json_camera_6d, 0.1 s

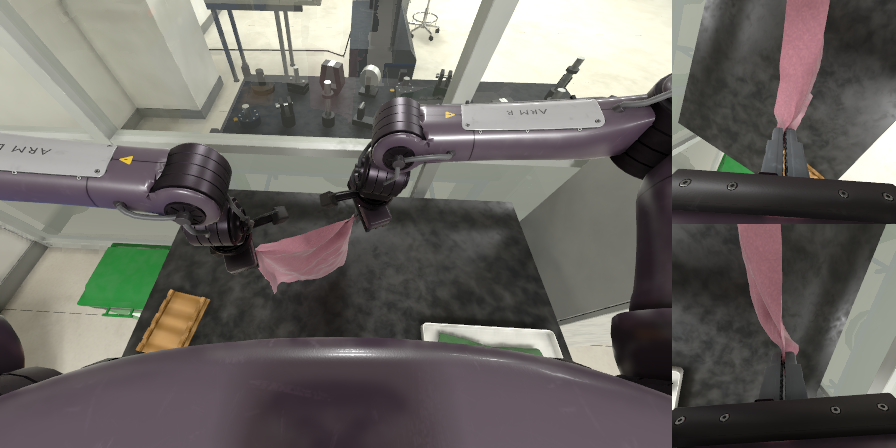R 57 -17 598, -9 30 95, -33 -91 26, 3. L -189 60 552, -9 31 95, 33 91 -26, 2. Base. Head 0 58. Camera 1622, 0 -53 -85
{"right": {"position": [0.057, -0.017, 0.598], "rotation": [-0.939, 0.292, -0.180, -0.332, -0.907, 0.261], "gripper": 0.003}, "left": {"position": [-0.189, 0.060, 0.552], "rotation": [0.940, -0.287, 0.187, 0.329, 0.908, -0.260], "gripper": 0.002}, "base": [0.000, 0.000, 0.000], "head": [0.000, 1.011]}

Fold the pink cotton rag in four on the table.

{"right": {"position": [0.057, -0.017, 0.598], "rotation": [-0.940, 0.291, -0.180, -0.331, -0.907, 0.261], "gripper": 0.005}, "left": {"position": [-0.189, 0.060, 0.553], "rotation": [0.939, -0.288, 0.186, 0.330, 0.908, -0.259], "gripper": 0.000}, "base": [0.000, 0.000, 0.000], "head": [0.001, 1.011]}
